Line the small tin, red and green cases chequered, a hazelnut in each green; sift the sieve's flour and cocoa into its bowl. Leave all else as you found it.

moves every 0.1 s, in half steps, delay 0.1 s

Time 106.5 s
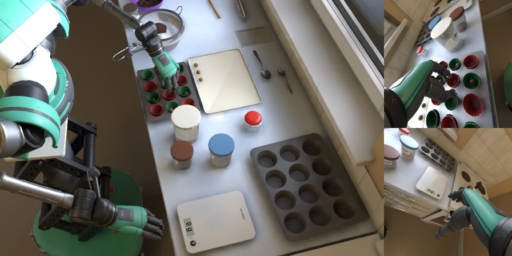C555 R456787370500600500599500510096t515488623i521606624m504606625r487607622l472604602e366688368 L473820527500600500431500572028t515475625i524432626m506432625r490460566l478461559e389763593

L591500554
L588502551
L588504551
L579510546
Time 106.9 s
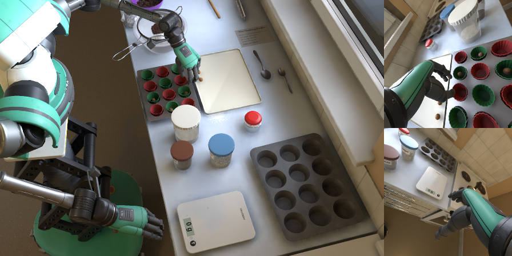C555 R456787370500600500599500510096t515488623i521606624m504606625r487607622l472604602e366688368 L491820538500600500431500573028t515475624i524432626m506432625r490460566l478461559e399767588

L563520537
L540520524
L519510512
L507502504
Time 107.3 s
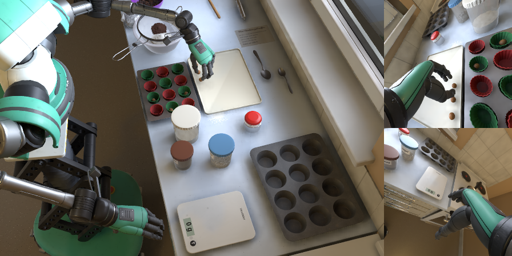C555 R456787370500600500599500510096t515488623i521606624m504606625r487607622l472604602e366688368 L501824544499600500431500572028t515475624i524432626m506432625r490460566l478461559e406770583

hold
hold
hold
hold
L497510500
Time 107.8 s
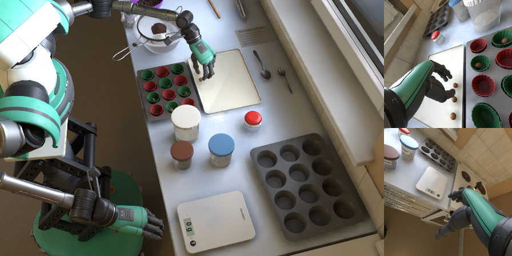C555 R456787370500600500599500510096t515488623i521606624m504606625r487607622l472604602e366688368 L501824544500600500431500572028t515475624i524432626m506432625r490460566l478461559e406770583

L497520500
L497526500
L500526500t500496500i500504500m500503500
L500520500t500494500i500506500m500505500
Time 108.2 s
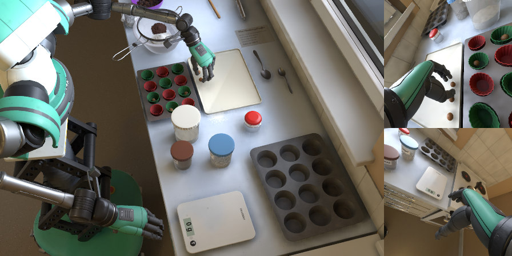C555 R456787370500600501599500510096t515488623i521606624m504606625r487607622l472604602e366688368 L501828544500600500431500572027t515475625i524432626m506432625r490460566l478461559e406772582

L500510500i500506500m500505500
Lt500495500i500506500m500505500
Lt500496500i500505500m500505500
Lt500498500i500501500m500502500
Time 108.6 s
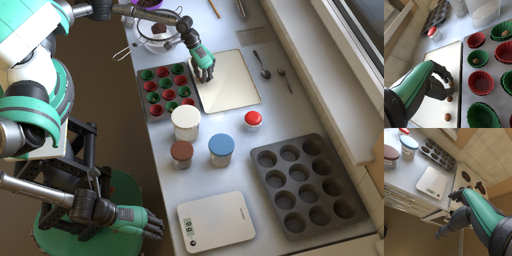C555 R456787370500600501599500510096t515488623i521606624m504606625r487607622l472604602e366688368 L501830544500600500431500572014t515468625i524440626m506439626r490460566l478461559e406772582

Lt500496499i499503499m500502499r500500499l501500499
Lr500499498l501500498
L500500500t500496499i499504499m500502499r500500497
Lr500500498l500500498
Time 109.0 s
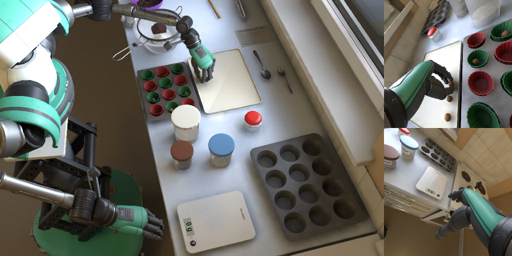C555 R456787370500600501599500510096t515488623i521606624m504606625r487607622l472604602e366688368 L501830544500600500431500572011t515466624i524440626m506441625r490460564l479461558e406772582

Lr500499498
L500496500l500500499
L500482500
L496464499
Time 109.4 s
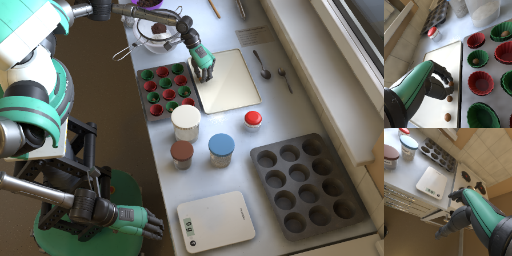C555 R456787370500600500599500510096t515488623i521606624m504606625r487607622l472604602e366688368 L501829544500600500431500572011t515467624i524441626m506442624r490459562l479461556e406772582

L476452494
L450452488
L422468482e442468542
L407488479e433466542
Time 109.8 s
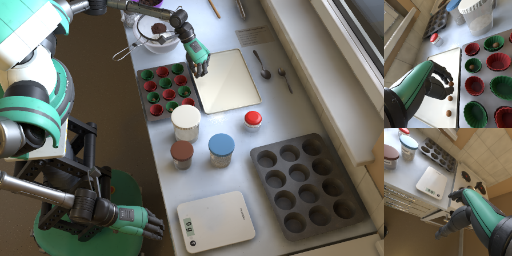C555 R456787370500600501599500510096t515488623i521606624m504606625r487607622l472604602e366688368 L492820542500600500431500572010t515467624i524441626m506442624r490459562l479461556e398767588

L398498477
L401502476
L415500481
L434500484
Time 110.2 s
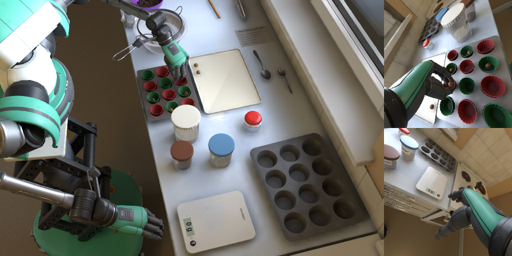C555 R456787370500600501599500510096t515488623i521606624m504606625r487607622l472604602e366688368 L472820537501600500431500572010t515467624i524441626m506442624r490459562l479461556e384759595

L461500490
L483500495
hold
hold
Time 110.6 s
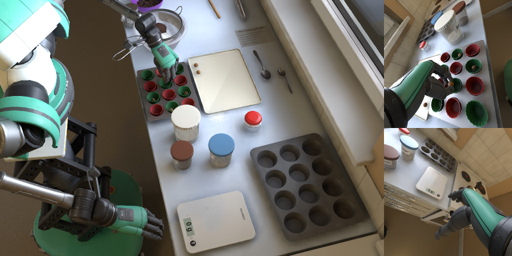C555 R456787370500600501599500510096t515488623i521606624m504606625r487607622l472604602e366688368 L467820536500600500431500572010t514467624i524441626m506442624r490459562l479461556e381757596

hold
hold
L503510500
L504520498t501498499i500503499
L504520498t500499500i500501500
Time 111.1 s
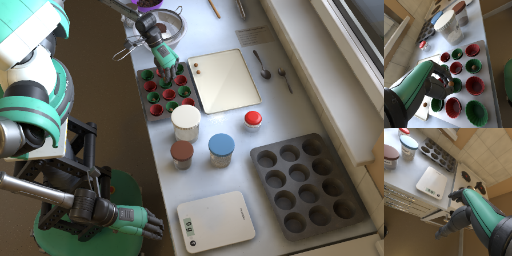C555 R456787370500600501599500510096t515488623i521606624m504606625r487607622l472604602e366688368 L467821536500600500431500572010t515467624i524441626m506442624r490459562l479461556e381758596

Lt500501500i500499500m500499500
L500502500t500501500i500498500m500498500
Lt500502500i500498500m500497500
Lt500503500i500497500m500497500
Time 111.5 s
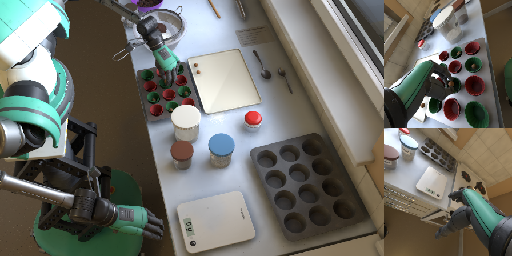C555 R456787370500600500599500510096t515488623i521606624m504606625r487607622l472604602e366688368 L467823535500600500431500572013t514468624i524439626m506441624r490459562l479461556e382758596

Lt500504500i500495500m500496500r500500501l500500501
Lm500496501r500500502l500500502
Lt501502500
Lr500500502
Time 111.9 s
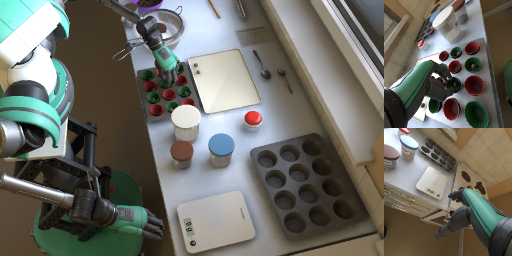C555 R456787370500600500599500510096t515488623i521606624m504606625r487607622l472604602e366688368 L467823535500600500431500572019t514470624i524436625m506437624r491459563l479461558e382758596

Li500498500m500498500r500501501
Lm500498501
L503498503i500498500
L515486510t500502501m500498501
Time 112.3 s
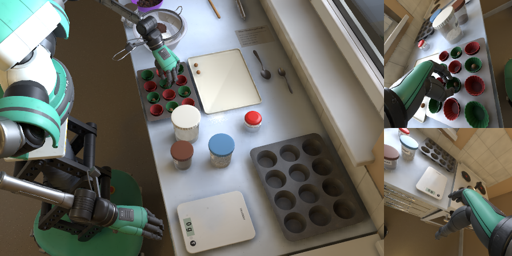C555 R456787370500600501599500510096t515488623i521606624m504606625r487607622l472604602e366688368 L467823536500600500431500572021t515471624i524435625m506436625r491460565l479461558e382758596

L535478520t500506500i500495500m500496500r500500501l500500501
L568484538t500504500i500497500
L593494552t500502500i500499500m500498500
L603502559
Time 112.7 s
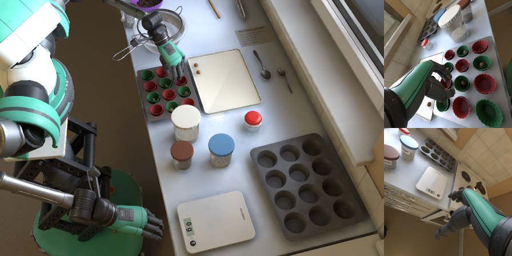C555 R456787370500600501599500510096t515488623i521606624m504606625r487607622l472604602e366688368 L477820541500600500431500572029t515475624i524431625m506432625r491460565l478461559e388762593

L600508556
L584516547
L560520535e548512473
L534514519
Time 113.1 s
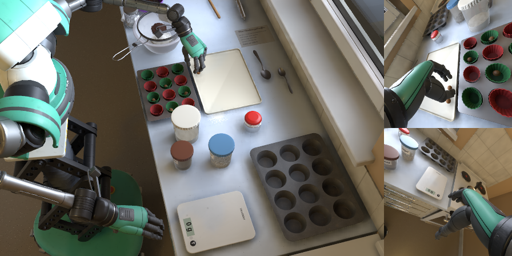C555 R456787370500600500599500510096t515488623i521606624m504606625r487607622l472604602e366688368 L496822552499600499431500572029t515475625i524432625m506431625r491460566l478461559e401768587

L513506509
hold
hold
hold
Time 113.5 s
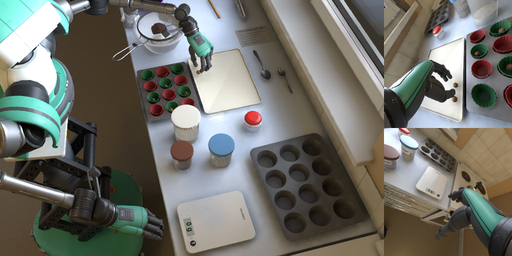C555 R456787370500600500599500510096t515488623i521606624m504606625r487607622l472604602e366687368 L499824554500600500431500572029t515475625i524432625m506431625r491460566l478461559e402768586

L499508499
L499518499
L499526499
L497528500t500496500i500503500m500503500
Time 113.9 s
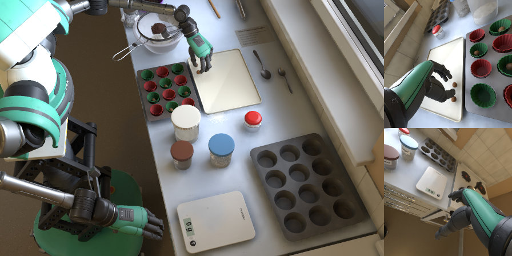C555 R456787370500600501599500510096t515488623i521606624m504606625r487607622l472604602e366687368 L499826554500600500431500572029t515475625i524432625m506431625r491460566l478461559e402769585

L497520500t500494500i500508500m500505500
L500510500t500494500i500505500m500506500
Lt500495500i500505500m500506500
Lt500495500i500504500m500506500
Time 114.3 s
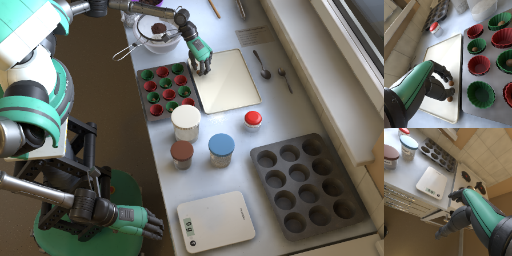C555 R456787370500600501599500510096t515488623i521606624m504606625r487607622l472604602e366687368 L499830554500600500431500572017t515469625i524438625m506437626r491460566l478461559e402770585

Lt500497499i500502499m500502499
Lt500496499i500503499m500502499r499500498l501500499
Lt500496499i499503499m500501499l501500498
Lr500500497l500500497
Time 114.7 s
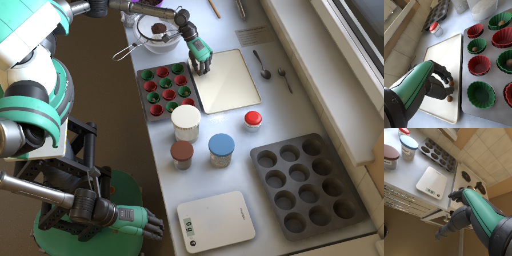C555 R456787370500600501599500510096t515488623i521606624m504606625r487607622l472604602e366687368 L499830554500600500431500572011t515466624i524440625m506441625r490460565l479461559e402770585

Lm500501500r500499498
Lt501497499r500499498
L500494500
L497474500
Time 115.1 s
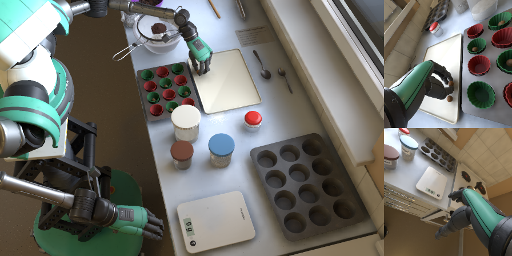C555 R456787370500600501599500510096t515488623i521606624m504606625r487607622l472604602e366687368 L498829554500600500431500572010t515466624i523440625m506442625r490459562l478461556e402770585

L492452501500498500500
L459448501500488500500
L422460501500480500500
L405480502500476500500
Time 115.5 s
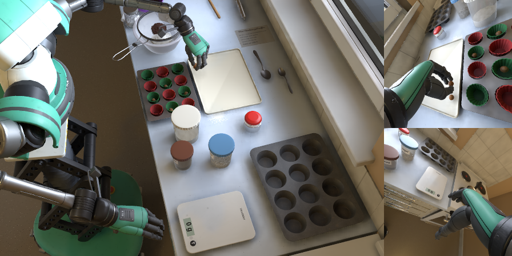C555 R456787370500600501599500510096t515488623i521606624m504606625r487607622l472604602e366687368 L491821554500600501426500567010t515466624i523440625m506442625r490459562l478461556e393764591

L412492500500480500500
L445500499500488500500
L477500499
L497502500499498501500
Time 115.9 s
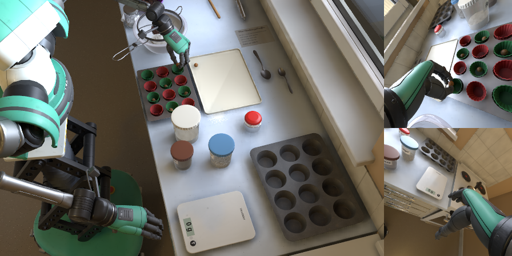C555 R456787370500600501599500510096t515488623i521606624m504606625r487607622l472604602e366688368 L478820554501600501419500559010t515466624i523440625m506442625r490459562l478461556e382757596

hold
hold
hold
hold
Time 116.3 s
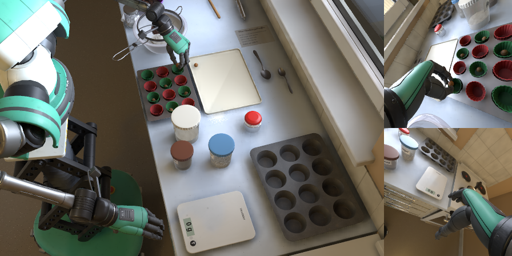C555 R456787370500600501599500510096t515488623i521606624m504606625r487607622l472604602e366687368 L478820554500600500419500559010t515466624i523440625m506442625r490459562l478461556e382757596

hold
L501510501
L501518501t501498500
L499518501t500499500i500501500
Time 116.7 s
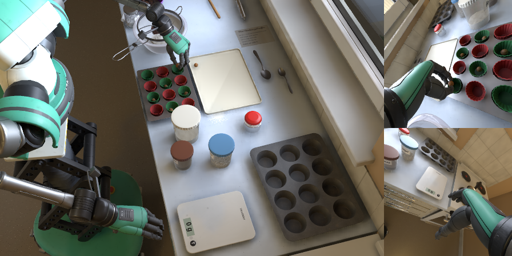C555 R456787370500600501599500510096t515488623i521606624m504606625r487607622l472604602e366687368 L478822554500600500419500559010t515466624i523440625m506442625r490459562l478461556e382758596

L499508501t500501500i500499500m500499500
Lt500501500i500498500m500498500
Lt500502500i500498500m500497500
Lt500503500i500497500m500497500
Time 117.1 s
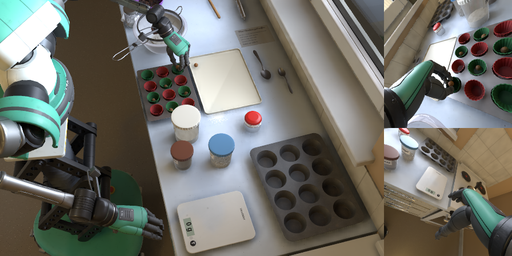C555 R456787370500600500599500510096t515488623i521606624m504606625r487607622l472604602e366687368 L478823554501600500419500559013t514467624i523438625m506440625r490459562l478461556e382758596

Lt500504500i500497500m500495500r500500501l500500501
Lr500500502l500500502
Lr500501503
Lr500500502
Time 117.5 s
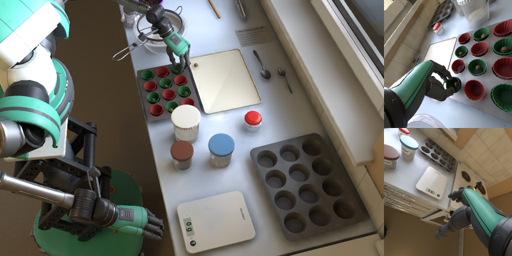C555 R456787370500600500599500510096t515488623i521606624m504606625r487607622l472604602e366687368 L478823554500600500419500559020t514471624i523435625m506436625r490459564l478461558e382758596

Lr500500502l501500501
Lr500500501
L506492502500502500500
L512480505500506500500t500502500i500499500m500499501
L515480508500516500500t501504500i500497500m500496501l500500501
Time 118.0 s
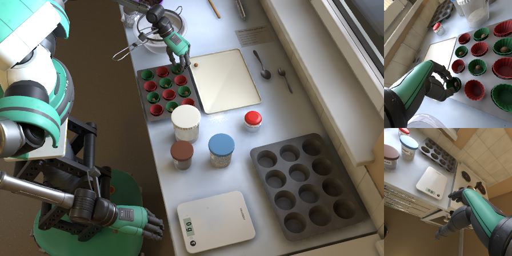C555 R456787370500600501599500510096t515488623i521606624m504606625r487607622l472604602e366687368 L479822555500600500420500560021t514471624i523435625m506435625r490459565l479461559e383758596

L517490507500530500500i500497500
L522498511500538500500r500500501
L526498513500542500500
L526498513500542500500
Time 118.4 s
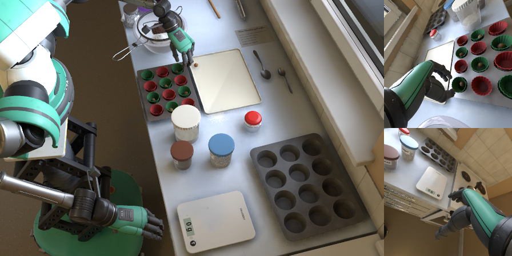C555 R456787370500600501599500510096t515488623i521606624m504606625r487607622l472604602e366687368 L483820557500600500434500575028t515475624i523432625m506431626r490459566l479461560e389763593

L525500511500542500500e552516477
L523502513500540500500
L523502513500540500500
L534512516501528501500
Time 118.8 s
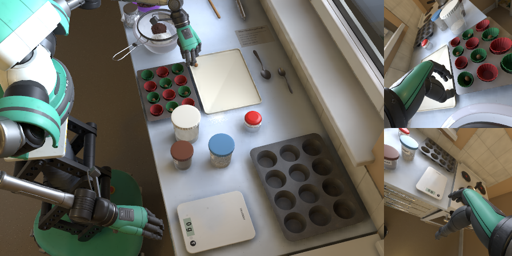C555 R456787370500600500599500510096t515488623i521606624m504606625r487607622l472604602e366687368 L488820559500600500459500591028t515475624i524432625m506431626r490459566l479461560e400766588

L550520525
L542520521
L522510511500500500500
hold
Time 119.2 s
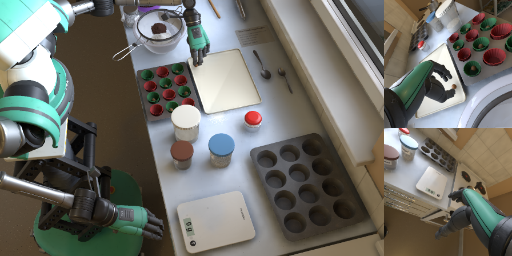C555 R456787370500600500599500510096t515488623i521606624m504606625r487607622l472604602e366687368 L496823563499600500468500595028t515475624i524432625m506431626r490459566l479461560e410768581

L500500503501500499500
hold
L500500500
hold
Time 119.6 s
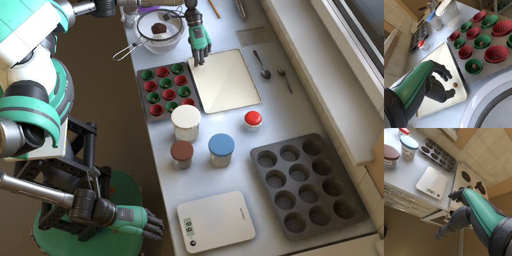C555 R456787370500600500599500510096t515488623i521606624m504606625r487607622l472604602e366687368 L496823564500600500468500595028t515475624i524432625m506431626r490459566l479461560e410768581

hold
L500510497
L498522496
L498530496
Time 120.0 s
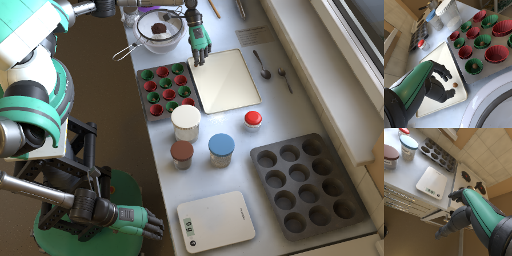C555 R456787370500600501599500510096t515488623i521606624m504606625r487607622l472604602e366687368 L496825563500600500468500595028t515475624i524432625m506431626r490459566l479461560e410769581

L501528499t500497500i500503500m500504500
L501520499t500495500i500505500m500506500
Li500505500m500506500
L499502501t500496500i500505500m500506500
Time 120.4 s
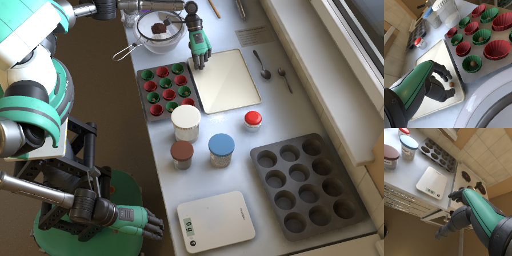C555 R456787370500600501599500510096t515488623i521606624m504606625r487607622l472604602e366687368 L496830563500600500468500595021t515472624i524435625m506436626r490459566l479461560e410770580

Lt500496500i500505500m500505500
Li500504500
Lt500496500
Lt500497499i500502499m500502499r500500499l500500499
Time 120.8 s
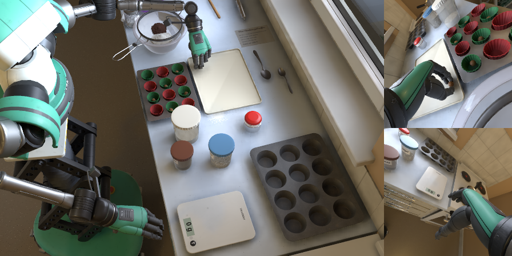C555 R456787370500600500599500510096t515488623i521606624m504606625r487607622l472604602e366687368 L496830563500600500468500595012t515468624i524440626m506441626r490459566l479461560e410770580

Lm500502499r500500497l500500498
Lt500497499i500504499m500503499l501500497
Lr500500497
L500496500
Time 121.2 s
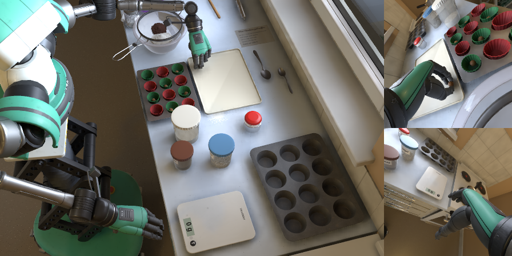C555 R456787370500600501599500510096t515488623i521606624m504606625r487607622l472604602e366687368 L496830563500600500468500595010t515467624i524441625m506443625r490460563l479461557e410770580

L500478500t501496499i499502499l500499499
L496460496
L475450480
L449454461
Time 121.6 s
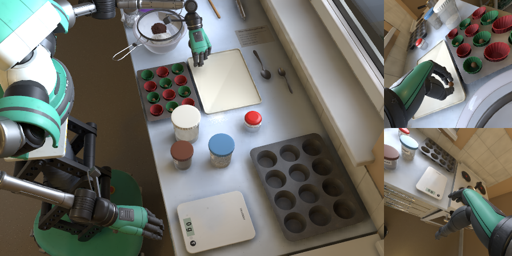C555 R456787370500600500599500510096t515488623i521606624m504606625r487607622l472604602e366687368 L496825562500600501468499595010t515467624i524441625m506443625r490459562l479460556e408768583

L424472447e428480548
L410490442
L399498448499502501500
L394500460
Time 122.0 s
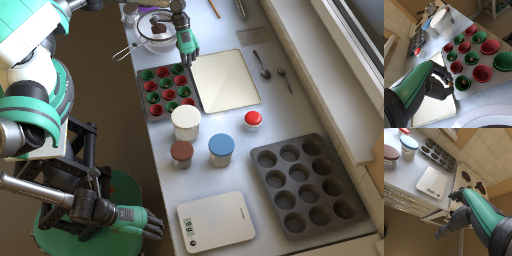C555 R456787370500600501599500510096t515488623i521606624m504606625r487607622l472604602e366688368 L480820551500600501468499595010t515467624i524441625m506443625r490459562l479460556e392764592

L391500476497504500500
L390500488497504500500
L402500496499504501500
L423500499499504501500
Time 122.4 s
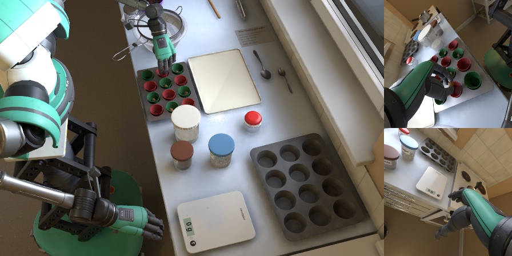C555 R456787370500600501599500510096t515488623i521606624m504606625r487607622l472604602e366688368 L457820547501600501470499596010t515467624i524441625m506443625r490459562l479460556e375752598

L455500500
L480502501
hold
hold
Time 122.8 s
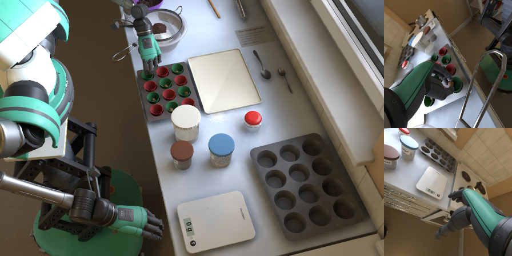C555 R456787370500600501599500510096t515488623i521606624m504606625r487607622l472604602e366688368 L449820547500600500472500596010t515467624i524441625m506443625r490459562l479460556e371746599

hold
hold
L501508499
L501518496t501497500i500502500
